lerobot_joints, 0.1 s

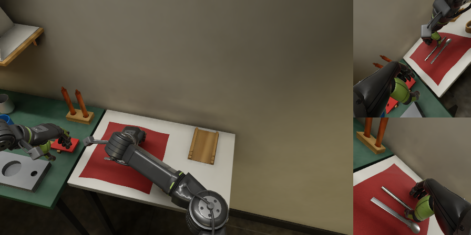R joints 90 -8 -87 63 -129 74 -114, 583 150 894, 7 1 -100, 98 16 7, 40, tips 15 19 124, 21 74 125, 4 74 125, -13 75 121, -27 77 109. L joints 92 77 -73 113 84 -74 23, 461 336 972, -1 0 -100, -97 24 1, 40, tips 15 -20 124, 21 -74 126, 4 -75 125, -12 -75 122, -28 -77 109. Torso joints 311. Base. Camera 127 -118 1666, 63 14 -76, 26 -97 3
{"right_j1.pos": 89.7, "right_j2.pos": -8.0, "right_j3.pos": -86.8, "right_j4.pos": 62.6, "right_j5.pos": -128.6, "right_j6.pos": 73.9, "right_j7.pos": -114.4, "right_grip.pos": 42, "right_thumb_x.pos": 14.9, "right_thumb_y.pos": 19.2, "right_thumb_z.pos": 124.3, "right_index_x.pos": 21.0, "right_index_y.pos": 74.5, "right_index_z.pos": 125.4, "right_middle_x.pos": 3.7, "right_middle_y.pos": 74.4, "right_middle_z.pos": 125.5, "right_ring_x.pos": -12.6, "right_ring_y.pos": 74.9, "right_ring_z.pos": 121.4, "right_little_x.pos": -27.5, "right_little_y.pos": 76.7, "right_little_z.pos": 108.9, "left_j1.pos": 92.2, "left_j2.pos": 77.3, "left_j3.pos": -72.8, "left_j4.pos": 112.8, "left_j5.pos": 84.4, "left_j6.pos": -73.5, "left_j7.pos": 22.6, "left_grip.pos": 42, "left_thumb_x.pos": 14.7, "left_thumb_y.pos": -19.5, "left_thumb_z.pos": 124.3, "left_index_x.pos": 20.9, "left_index_y.pos": -74.3, "left_index_z.pos": 125.6, "left_middle_x.pos": 4.1, "left_middle_y.pos": -74.7, "left_middle_z.pos": 124.9, "left_ring_x.pos": -12.4, "left_ring_y.pos": -74.8, "left_ring_z.pos": 121.7, "left_little_x.pos": -27.5, "left_little_y.pos": -76.7, "left_little_z.pos": 109.0, "t1.pos": 311.3, "forward.pos": 0.0, "left.pos": 0.0, "turn_left.pos": 0.0}

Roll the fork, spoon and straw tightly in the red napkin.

{"right_j1.pos": 90.7, "right_j2.pos": -1.7, "right_j3.pos": -86.0, "right_j4.pos": 73.5, "right_j5.pos": -126.9, "right_j6.pos": 77.1, "right_j7.pos": -113.0, "right_grip.pos": 42, "right_thumb_x.pos": 14.9, "right_thumb_y.pos": 19.0, "right_thumb_z.pos": 124.3, "right_index_x.pos": 21.0, "right_index_y.pos": 74.7, "right_index_z.pos": 125.4, "right_middle_x.pos": 3.7, "right_middle_y.pos": 73.8, "right_middle_z.pos": 125.4, "right_ring_x.pos": -12.6, "right_ring_y.pos": 74.4, "right_ring_z.pos": 121.7, "right_little_x.pos": -27.4, "right_little_y.pos": 76.8, "right_little_z.pos": 108.9, "left_j1.pos": 91.9, "left_j2.pos": 76.9, "left_j3.pos": -72.9, "left_j4.pos": 113.0, "left_j5.pos": 83.9, "left_j6.pos": -73.4, "left_j7.pos": 23.3, "left_grip.pos": 42, "left_thumb_x.pos": 14.7, "left_thumb_y.pos": -19.2, "left_thumb_z.pos": 124.3, "left_index_x.pos": 20.9, "left_index_y.pos": -74.7, "left_index_z.pos": 124.9, "left_middle_x.pos": 4.1, "left_middle_y.pos": -75.3, "left_middle_z.pos": 124.2, "left_ring_x.pos": -12.5, "left_ring_y.pos": -74.6, "left_ring_z.pos": 121.7, "left_little_x.pos": -27.4, "left_little_y.pos": -76.6, "left_little_z.pos": 109.0, "t1.pos": 311.3, "forward.pos": 0.1, "left.pos": 0.0, "turn_left.pos": 0.0}
